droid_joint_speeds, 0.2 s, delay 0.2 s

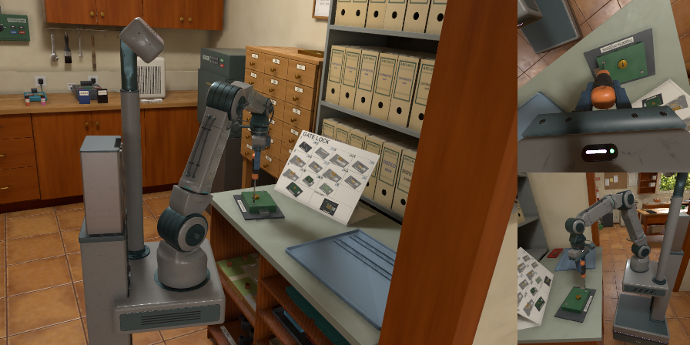R joints -31 19 26 91 -9 71 -108, 370 388 208, 0 0 -100, 23 97 0, 32. Torso joints 391. Base. Camera -33 -1118 750, 25 91 -35, 97 -24 7

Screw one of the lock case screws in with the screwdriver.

[-0.24, -0.05, -0.34, 0.01, 0.14, -0.01, 1.94, 0.80, -0.001, 0.000, 0.000, 0.00]
